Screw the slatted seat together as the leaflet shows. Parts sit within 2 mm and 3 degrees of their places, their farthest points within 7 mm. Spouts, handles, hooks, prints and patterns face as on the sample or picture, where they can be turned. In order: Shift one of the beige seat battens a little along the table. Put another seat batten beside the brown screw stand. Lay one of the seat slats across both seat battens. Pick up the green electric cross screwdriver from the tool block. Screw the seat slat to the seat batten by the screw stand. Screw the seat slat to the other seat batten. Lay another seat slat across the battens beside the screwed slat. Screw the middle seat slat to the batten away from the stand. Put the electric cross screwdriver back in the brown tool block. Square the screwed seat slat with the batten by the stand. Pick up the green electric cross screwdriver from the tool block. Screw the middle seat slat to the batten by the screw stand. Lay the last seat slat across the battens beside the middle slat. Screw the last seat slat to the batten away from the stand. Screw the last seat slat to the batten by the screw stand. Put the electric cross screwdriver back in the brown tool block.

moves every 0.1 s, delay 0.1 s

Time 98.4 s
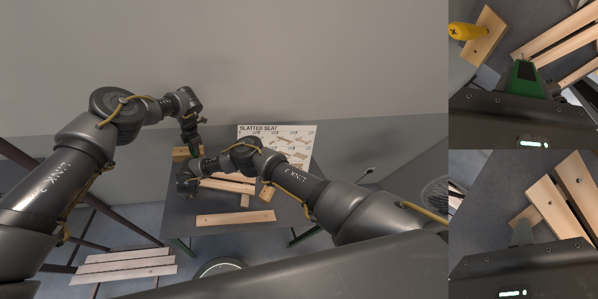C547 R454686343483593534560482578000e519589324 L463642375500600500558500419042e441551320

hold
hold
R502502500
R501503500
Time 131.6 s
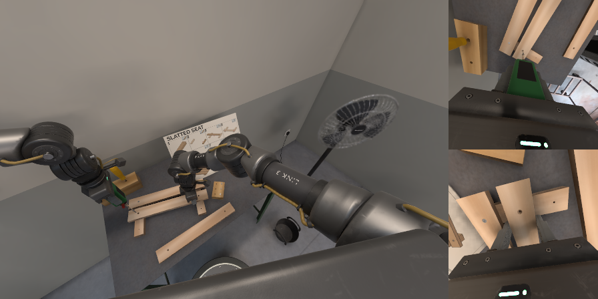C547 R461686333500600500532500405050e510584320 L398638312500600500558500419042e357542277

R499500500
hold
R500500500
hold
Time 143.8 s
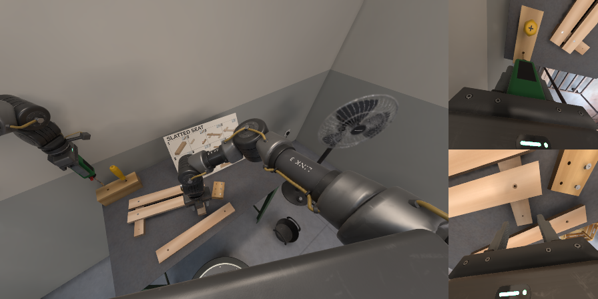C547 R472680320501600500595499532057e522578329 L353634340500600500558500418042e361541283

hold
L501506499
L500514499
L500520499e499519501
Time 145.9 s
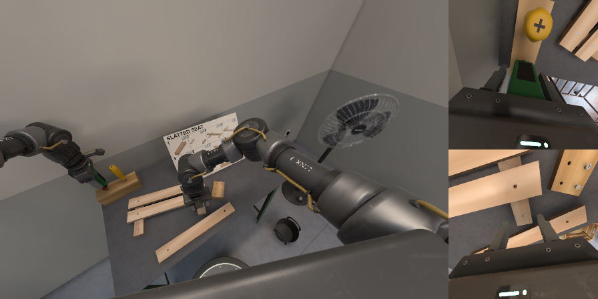C547 R472679320501600500595499532057e522577330 L353657340500600500558500418066e363557287

hold
L500496500
L500490500
L500478500
L500466500
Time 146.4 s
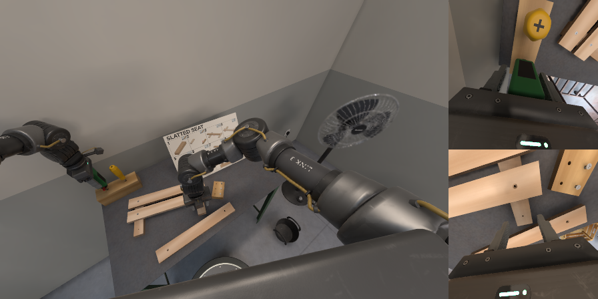C548 R472679320501600500595499532057e522577330 L353654340500600500558500418066e363556286

L500457499
L500453499e495468492
L501455500e497470493
L501459500
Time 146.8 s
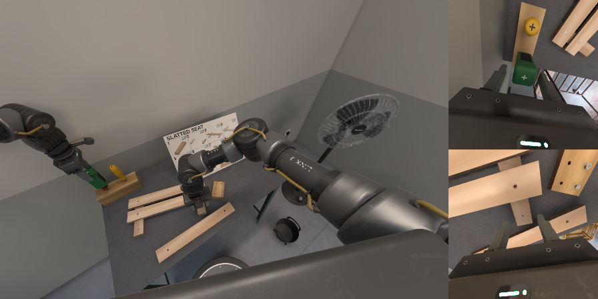C547 R472679320501600500595499532057e522577330 L353638340500600500558500418066e361547284

L501470500
L500479500
L499488500
hold
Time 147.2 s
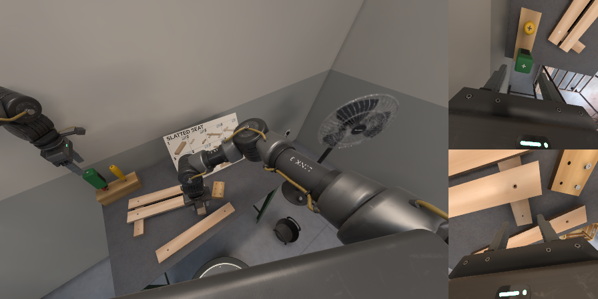C547 R472679320501600500595499532057e522577330 L353626340500600500558500418066e360539282

hold
hold
L509500498500501500491
L518500497500502500500
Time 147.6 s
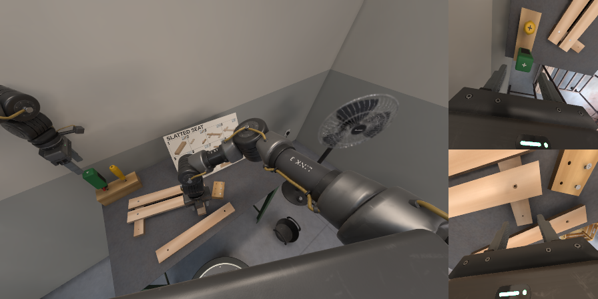C547 R472679320501600500595499532057e522577330 L353626340500600500558500418066e361539282

L532502495500504500500
L543506493500505500500
L550512492500506500500
L550519492500506500500e502505504
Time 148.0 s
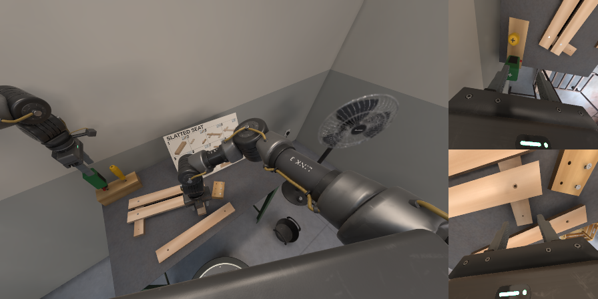C547 R472679321501600500595499532057e522577330 L369628337500600500552500415057e360539281

L547527493500506500500
L542533493500506499500
L538540493500506499500
L532543495500506499500
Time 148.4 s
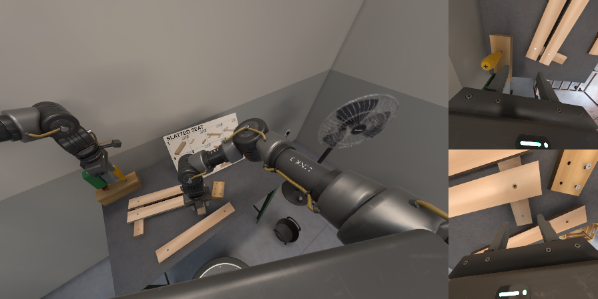C547 R472679320500600500595500532057e522577330 L384639335500600500546500411057e361543284

L529547495500506500500
L528548496500506500500
L527548496500506500500
L526547496501505500500e517529515
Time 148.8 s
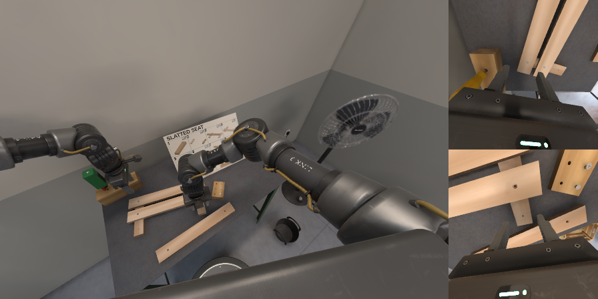C547 R472679320501600500595499532057e522577330 L396657333500600500538500408057e366554290

L522543496501504500500
L517536497501504500500
L510526498
L505517499
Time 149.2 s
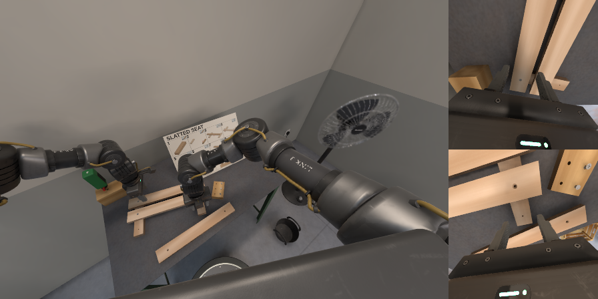C547 R472679320501600500595499532057e522577330 L404674332500600500533500405057e372565295

L501509500
hold
L500501499
hold
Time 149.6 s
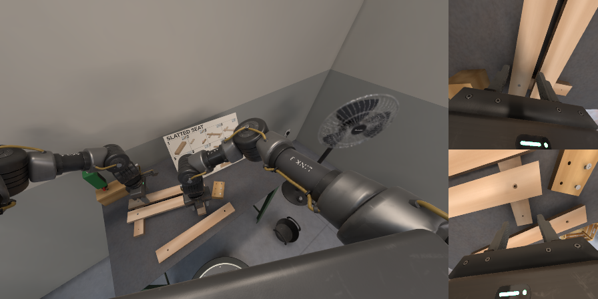C547 R472679320501600500595499532057e522577330 L405677332500600501532501405057e374569296

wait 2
R500508499 L500505500
R500517499500501501500 L500510499
R500523499 L500515499
R500524500e503524492 L500516500
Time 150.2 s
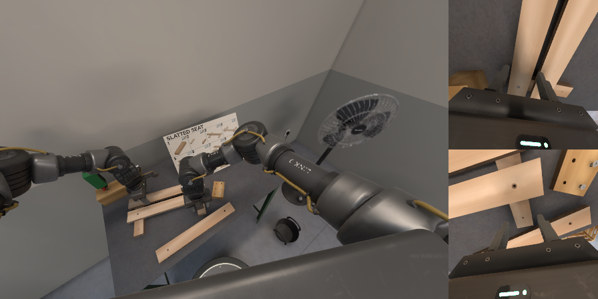C547 R472685320500600500595500531057e522581328 L405680332500600501533501405057e375571296

R500521500e501523491 L500516500
R501518500 L500513499
R500510500 L500507499
hold
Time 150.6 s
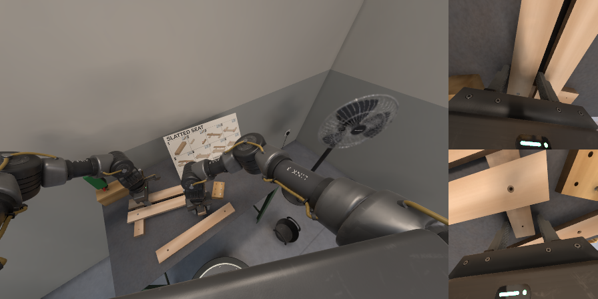C547 R472692320500600500595500531057e522589325 L405686331500600501533501405057e376575296

hold
R500500500500500500460 L500500500500500500460
R501500500500500500460 L500500500500500500460
R500500500500500500460 L500500500500500500460
R500499500500500500460 L500500500500500500460
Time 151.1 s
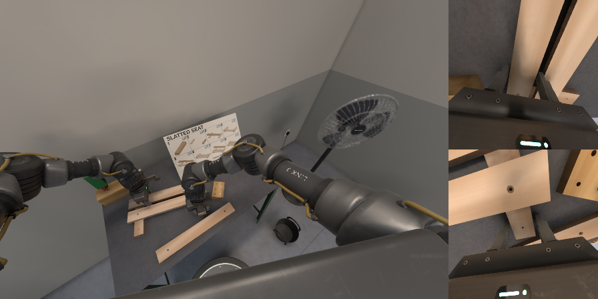C547 R472692320500600500595500531040e522589325 L405686331500600501533501405050e376575296

R500499500500500500490 L500500500500500500490
R500499500500500500490 L500500500500500500490
R500499500500500500490 L500500499500500500490
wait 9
L500500500
R501499500
L499500500
hold
hold
R503499500 L498500500
R504499499 L496500500
R506499499 L495500501
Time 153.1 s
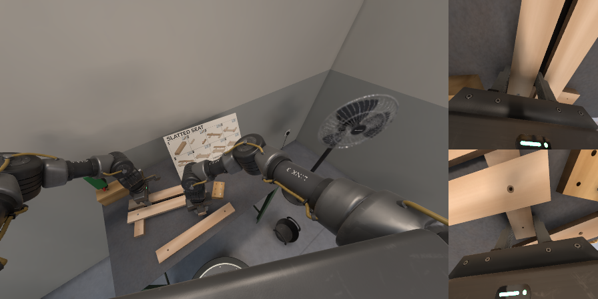C547 R472692320500600500595500531039e522589325 L405686331500600501533501406050e376575296

R507499499 L493500501500500500500
hold
hold
hold
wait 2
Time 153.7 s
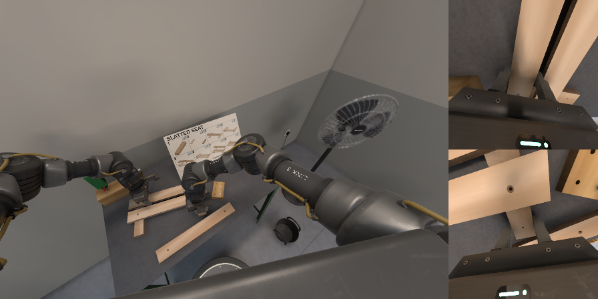C547 R472692320500600500595500531039e522588326 L405686331501600500532499405050e376575296

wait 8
R507500500
R507500499
hold
hold
hold
hold
R507500499
hold
hold
hold
R505500500 L494500501
R503500500 L496500501
R502499500 L498500500
R500499500 L500500500
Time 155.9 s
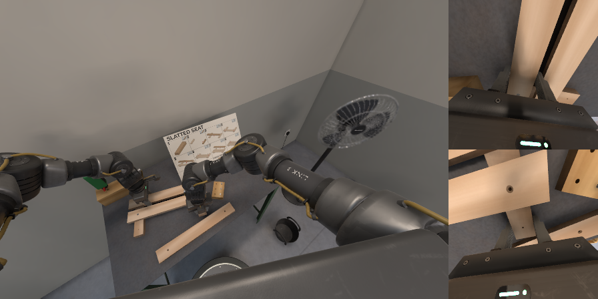C548 R472692319500600500595500532039e523589326 L405686331501600500532500405050e376575295

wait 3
R500498500500500500515 L500499500500499501510
L500499500500499501507
hold
hold
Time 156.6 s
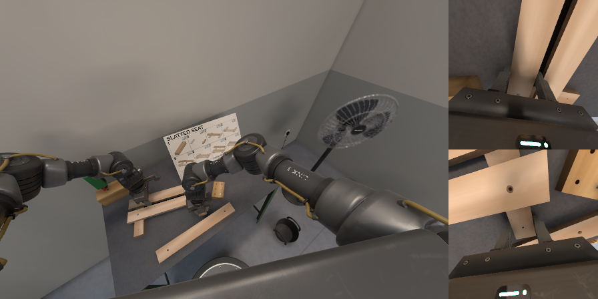C548 R472692320499600500595501532054e523588326 L405686331501600500532500405058e376575296

hold
hold
hold
hold
R500500499
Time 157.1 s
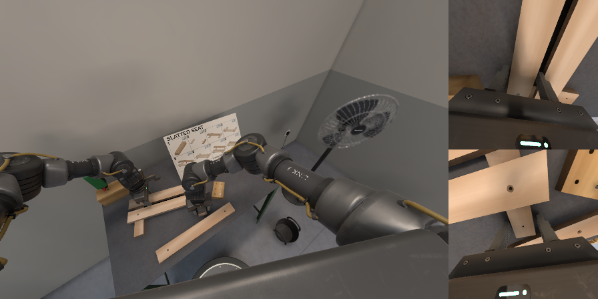C547 R472692320500600500595500532054e523588326 L405686331500600500533500406057e376575296

hold
R500501499
hold
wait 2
R500490499 L500491500
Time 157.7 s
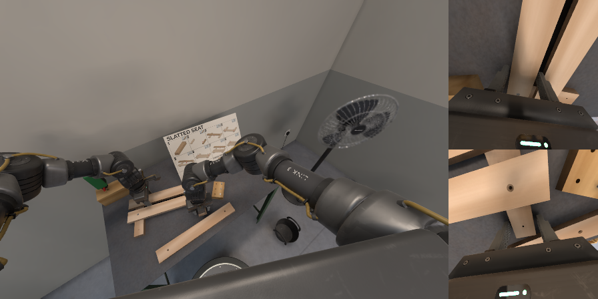C547 R472692319500600500595500532054e523589326 L405686331500600500533500406057e376575296

R501479499 L499481500
R502467498500502500500 L495466501500499500500e489475497
R504461495500505500500 L489457501500498500500e484468493
R506460491500511500500 L481449504500496500500e481464489
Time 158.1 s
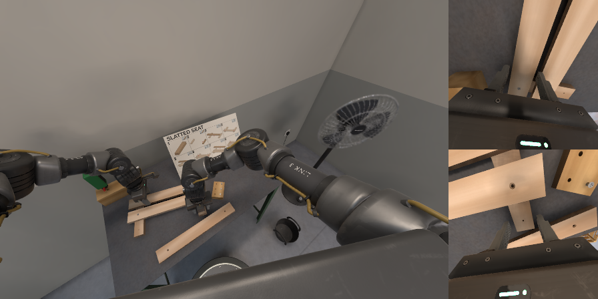C548 R473683319499600500595501530054e525582329 L404677331500600500533500406057e372567294

R509465486500516499500 L475449503500495500506e481464487
R511468483500519499500e507483508 L473448504500494500500e482465486
R512468482500520500500e504474509 L472448504499494500500
R513468482499521500500e501465509 L470448505499494500500
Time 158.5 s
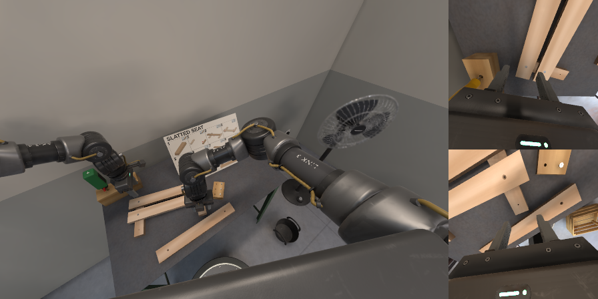C547 R476669313500600501600500509054e528574333 L394657333500600501540501408063e365553289

R513468482499521500500e498466506 L468451505500494500500
R513469482499520499500e497466504 L463456505500494500500
R513469482499520499500e498467503 L458461506500494500500
R513468482499520499500e495461501 L452468508499493500500
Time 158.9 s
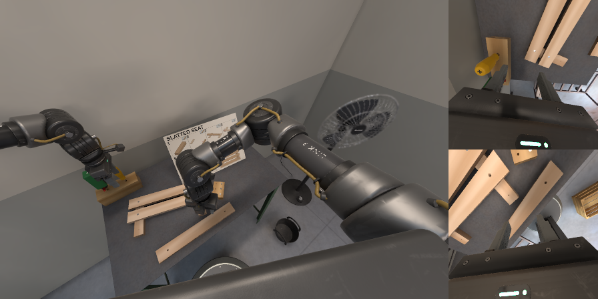C547 R481656306500600500598501481054e527560336 L380638335500600501547500412063e360543282

R512468481500521500500e497465500 L449476509499493501500e498492496
R513469482500521500500e498471499 L451485509500494501500e500495499
R513469482499521500500e500474499 L456493507500495501500e501497500
R513469483499520499500e497465496 L467497505
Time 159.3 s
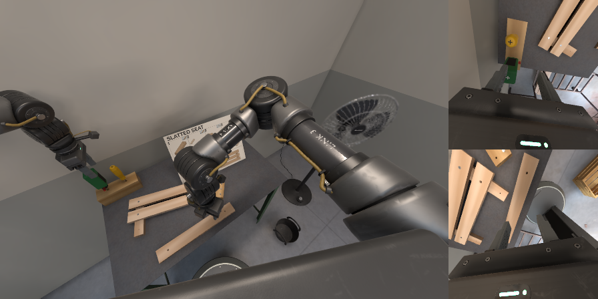C547 R485645300499600501590501457054e527550336 L363629338500600500554500416063e359540281

R512468482499520499500e496462494 L478498504500498500500
R513468481500520499500e497466494 L490500502
R513469481500521500500e500470494
R512471483500519500500
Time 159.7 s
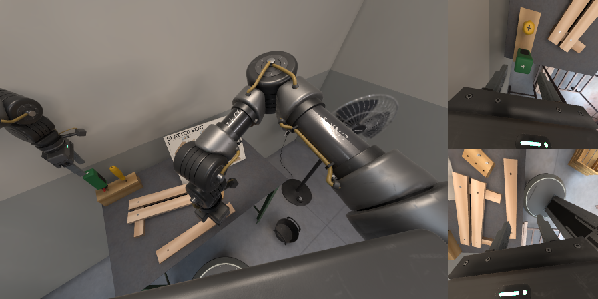C547 R490633293500600500575500434054e526537334 L353629340501600500557499418063e360540282

R510476486499516500500 L501499500
R507482489499512500500
R504488493499508500500
R502494497500504499500
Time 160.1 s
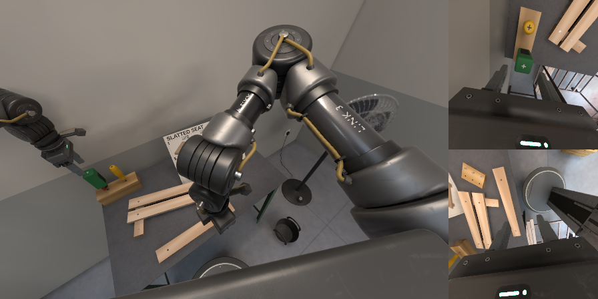C547 R494622287499600500557501418054e526526331 L353628340500600500557500418063e360540282

R501498499
hold
hold
hold
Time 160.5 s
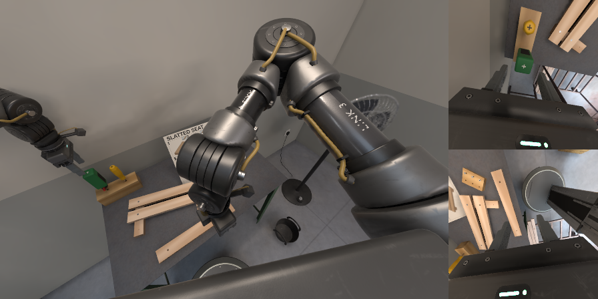C547 R495621286500600500556500417054e526525331 L353629340500600500557500418063e360540282

hold
hold
R500499501
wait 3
L501506500
L502515499
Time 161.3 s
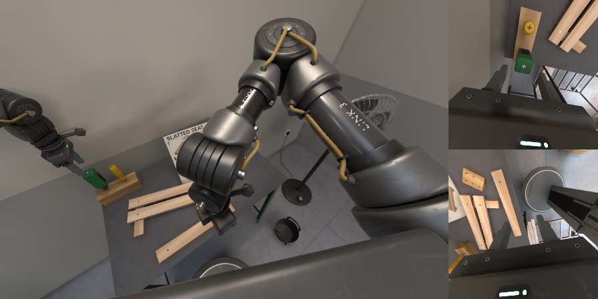C547 R495621287500600500556500417054e526525331 L353629340500600500557500418063e360540282

L502526499
L501533499500500501500
L500536500
L500537500
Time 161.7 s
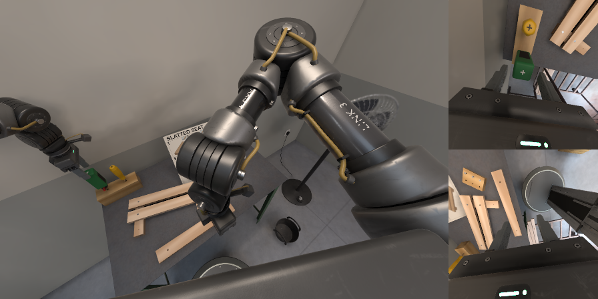C547 R495621287500600500556500417054e526525331 L354637340500600500557500418063e360545283

L500536500
L501533500
L501525500
L500516499
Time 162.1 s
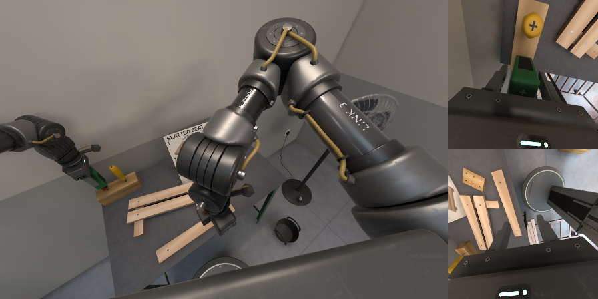C547 R495621287500600500556500417054e526525331 L354653339500600500557500418063e362556286

L500507500
hold
hold
hold
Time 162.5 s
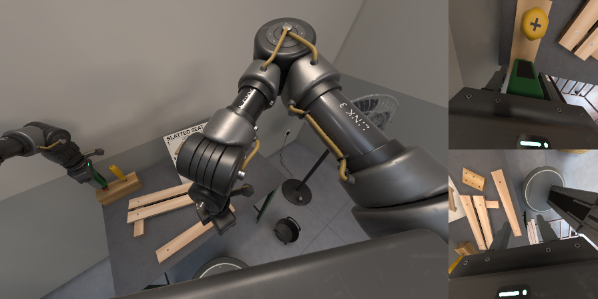C547 R495621287500600500556500417054e526525331 L354656339500600500557500418063e363557286

L500500500
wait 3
L500500500500500500460
L500500501500500500460
L500500500500500500460
L500499500500500500460
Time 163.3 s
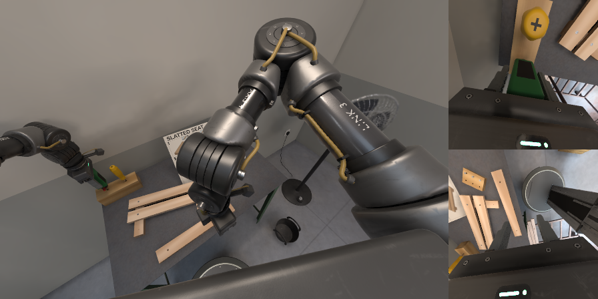C547 R495621287500600500556500417054e526525331 L353656340500600500557500418043e363557286

L500499499500500500490
L500499499500500500490
L500499500500500500490
hold
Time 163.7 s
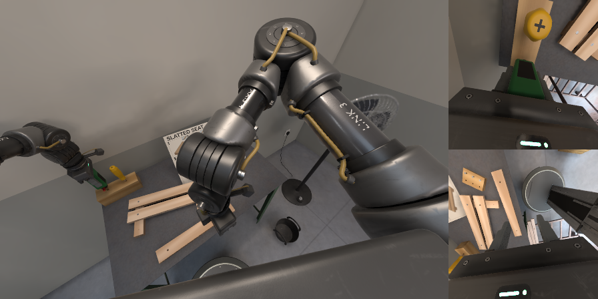C547 R495621287500600500556500417054e526525331 L353656340500600500557501418042e362557286

L501499500
hold
hold
hold
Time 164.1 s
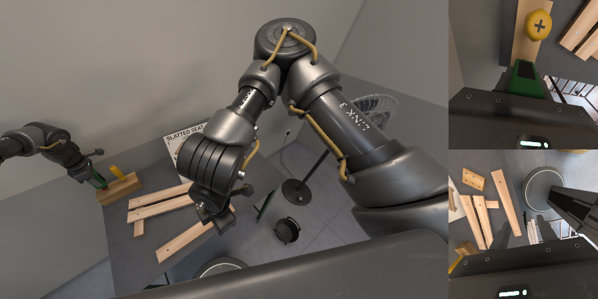C548 R495621287500600500556500417054e526525331 L354656340499600500557501418042e362557286

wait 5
L501498499
hold
hold
R501500499
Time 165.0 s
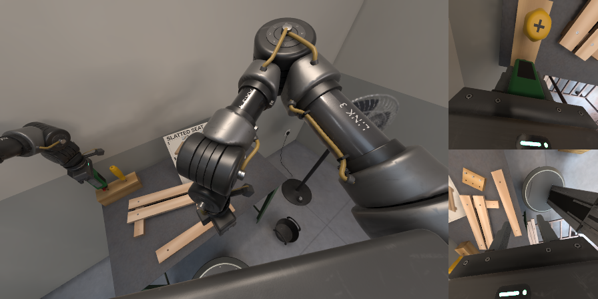C548 R495621287500600500556500417054e526525331 L354656339499600501557501418042e362557285

hold
L501495500
L501488500
L501477500e498483498
L501466499e496475495
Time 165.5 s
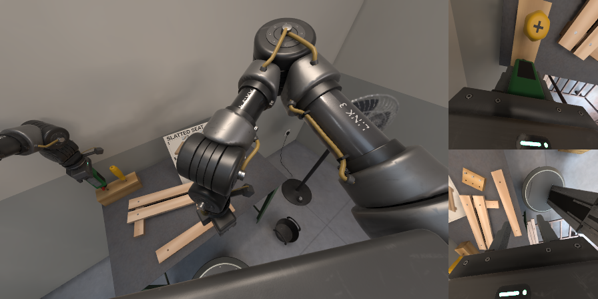C548 R495621286500600500556500417054e526525331 L354652340499600500557500418042e362554285

L501459499
L501460499
L500468500
L500478500
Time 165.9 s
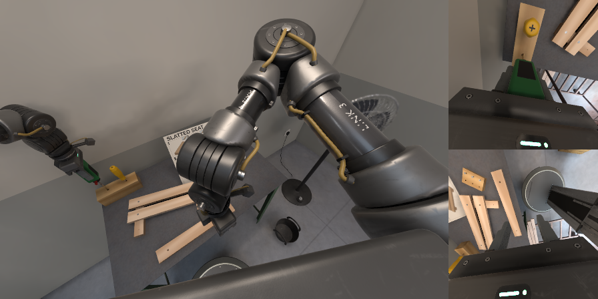C547 R495621287500600500556500417054e526525331 L354638340500600501557501418042e360545283

L500487500
L500494500
L500497500
hold
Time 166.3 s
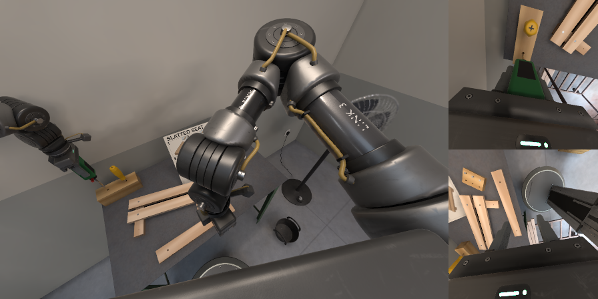C548 R495621286500600500556500417054e526525331 L354635340500600500557500418042e360543282

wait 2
L503490499
L507482497
L522481492
L539486486
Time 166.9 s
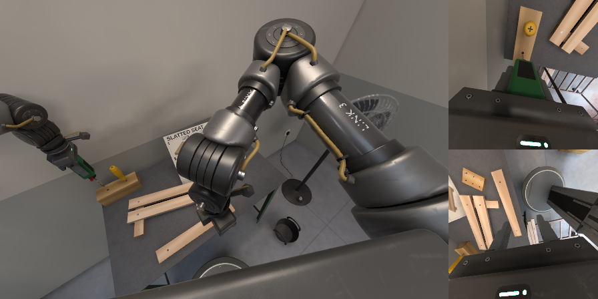C548 R495621286500600500556500417054e526525331 L355631339500600500557501418042e359541280

L552492481
L555495480e497494494
L557498482e502496502
L557499484e507492508
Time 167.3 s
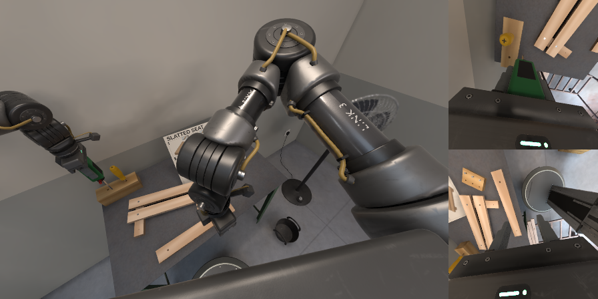C547 R495621287500600500556500417054e526525331 L375628332499600501557501418042e358539278

L559501486e513490515
L558502489499500499500e517492520
L559502494
L559503497
